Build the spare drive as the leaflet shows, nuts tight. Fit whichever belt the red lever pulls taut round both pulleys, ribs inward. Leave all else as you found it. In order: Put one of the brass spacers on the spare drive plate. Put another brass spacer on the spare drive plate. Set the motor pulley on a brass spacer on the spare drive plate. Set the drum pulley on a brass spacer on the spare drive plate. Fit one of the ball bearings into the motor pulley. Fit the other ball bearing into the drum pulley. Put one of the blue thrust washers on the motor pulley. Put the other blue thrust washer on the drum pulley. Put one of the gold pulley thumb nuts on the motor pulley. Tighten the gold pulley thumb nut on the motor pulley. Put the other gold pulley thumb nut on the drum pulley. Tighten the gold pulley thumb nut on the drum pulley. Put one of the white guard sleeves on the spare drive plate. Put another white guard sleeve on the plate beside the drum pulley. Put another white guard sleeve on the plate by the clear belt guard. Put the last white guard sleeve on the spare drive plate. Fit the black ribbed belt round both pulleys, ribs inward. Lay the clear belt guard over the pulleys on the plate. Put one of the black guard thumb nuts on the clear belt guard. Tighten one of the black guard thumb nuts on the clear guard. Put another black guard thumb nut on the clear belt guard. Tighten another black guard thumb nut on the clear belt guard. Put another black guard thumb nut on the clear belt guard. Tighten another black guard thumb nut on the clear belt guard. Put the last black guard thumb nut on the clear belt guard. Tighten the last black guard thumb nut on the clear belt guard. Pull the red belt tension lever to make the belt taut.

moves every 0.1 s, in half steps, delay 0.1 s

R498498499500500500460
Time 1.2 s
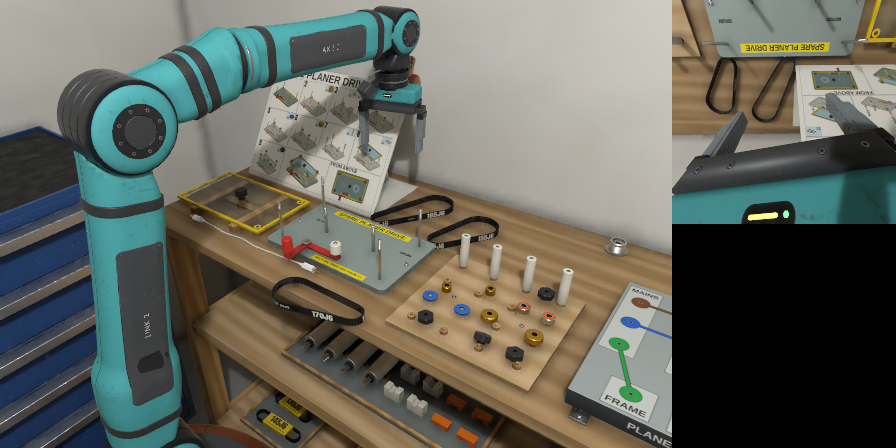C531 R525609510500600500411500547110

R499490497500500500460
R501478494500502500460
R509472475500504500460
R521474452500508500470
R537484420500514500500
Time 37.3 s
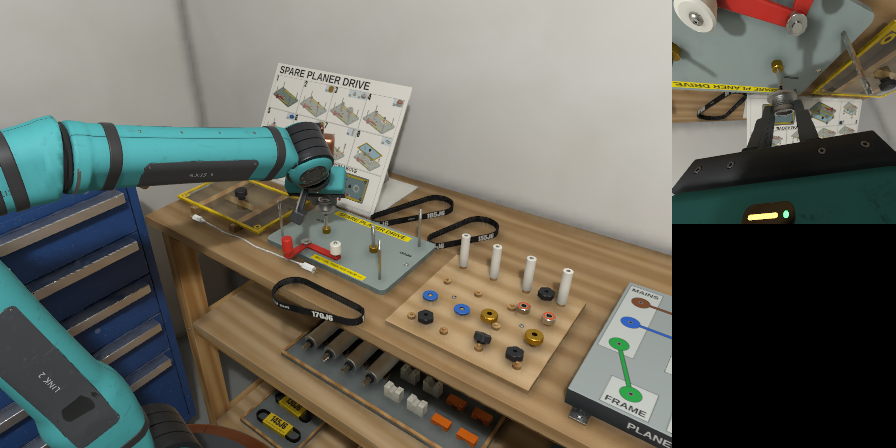C531 R489631493510575566401500515028

R500520500
R500522500
R500516500
R500512500
hold
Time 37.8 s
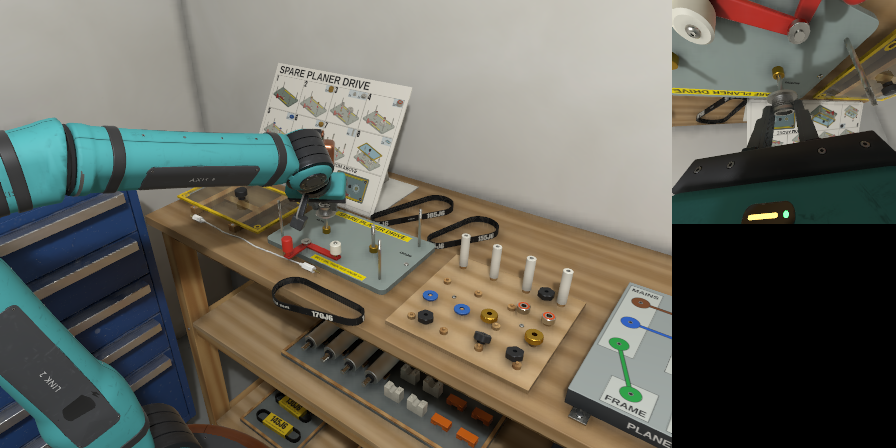C531 R489635493510575566401500515028

R498502499
hold
R499498497
R500498496
hold
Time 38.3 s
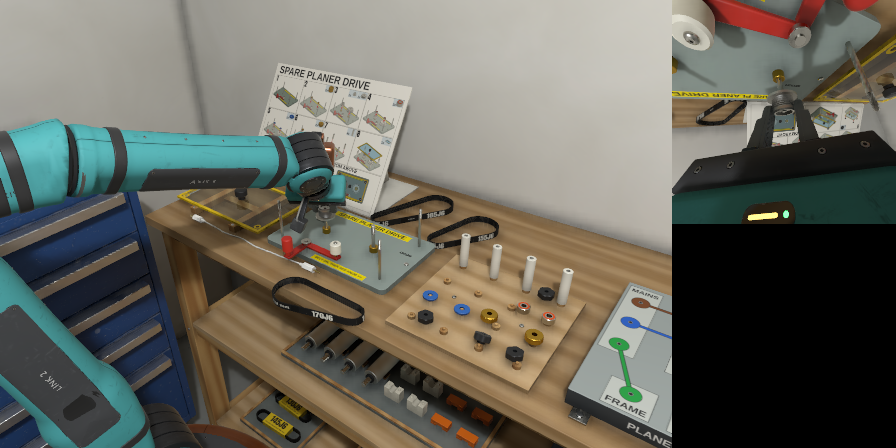C531 R489635493510575566401500515028

R501498498
hold
R500500500
R500502500
hold
hold
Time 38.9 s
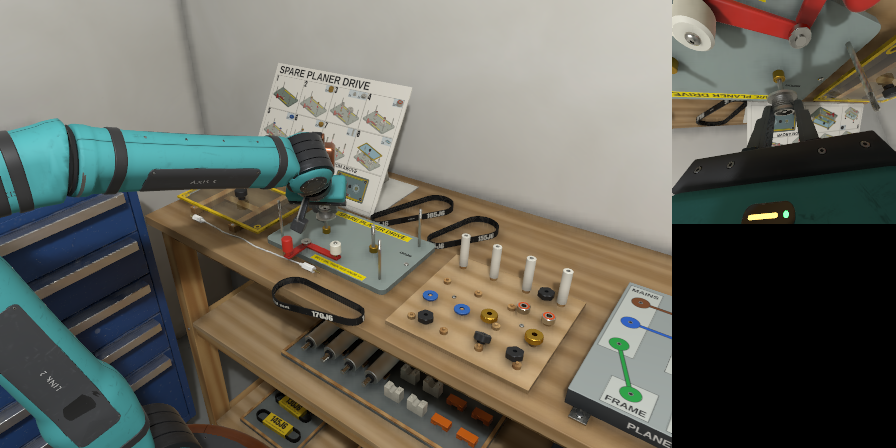C531 R489636493510575566401500515028

R499500497
hold
hold
hold
R498514499
R500530500
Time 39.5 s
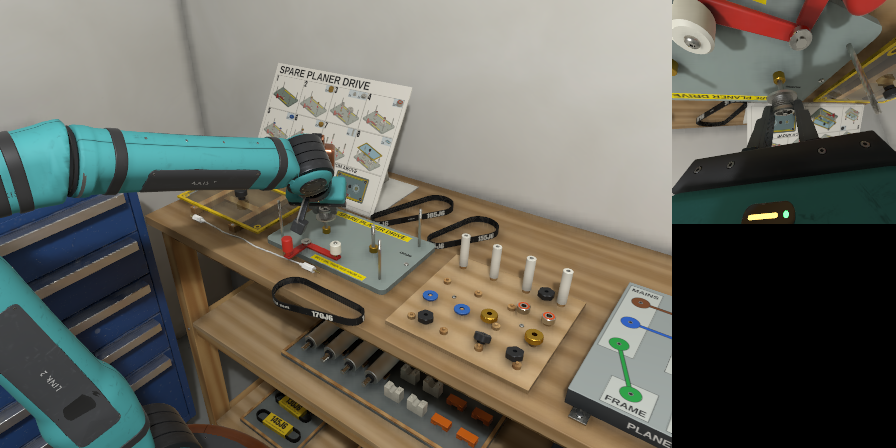C531 R489636493510575566401500515028

R500538500
R499536497
hold
R499512497
hold
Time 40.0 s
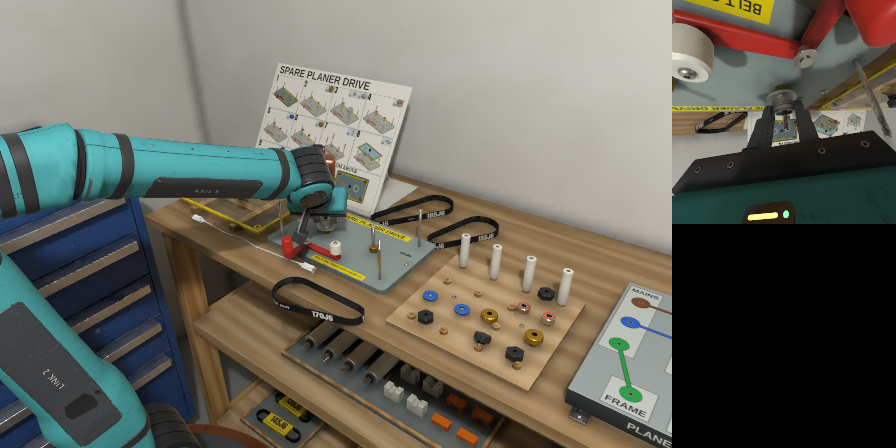C531 R489642493510575566401500515028

hold
R499498497500500500540
R498492492500500500540
R497474477500500500540
R491450463500500500526
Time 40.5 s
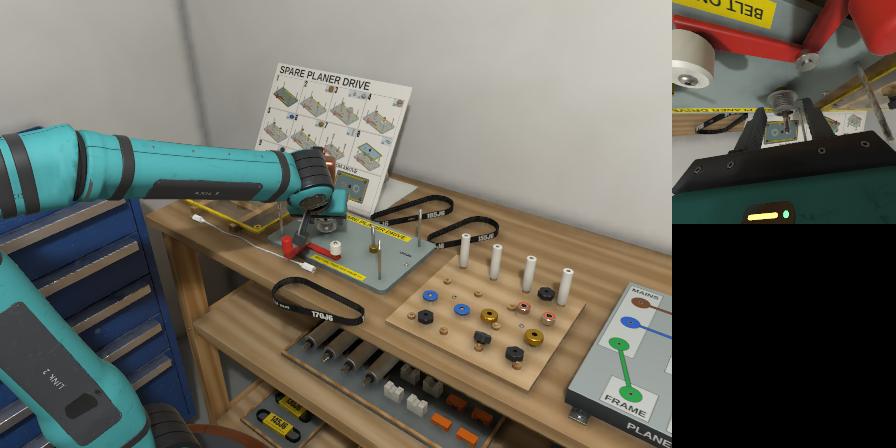C531 R489642493510575566401500515068

R492426461
R498408467
R519410474496502502500
R547424474494504503500
R584450465489506507500
